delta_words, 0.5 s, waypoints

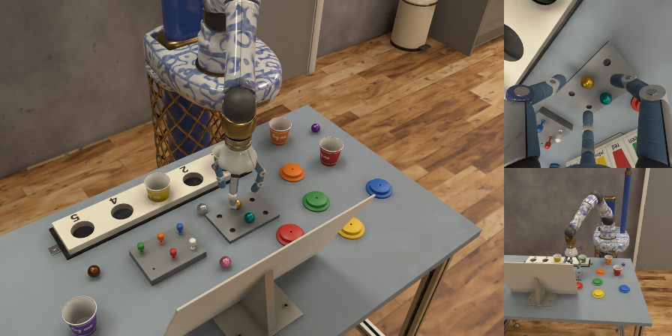R -5 883 912, 0 100 0, 79 0 -61, 74, tips 0 -45 147, 39 22 147, -39 22 146. Base. Camera 949, 2 66 75, 100 -4 0

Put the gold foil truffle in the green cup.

R left 2 down 28 tipaway 0 close 39t500522500i482490500m518490501 B500500500
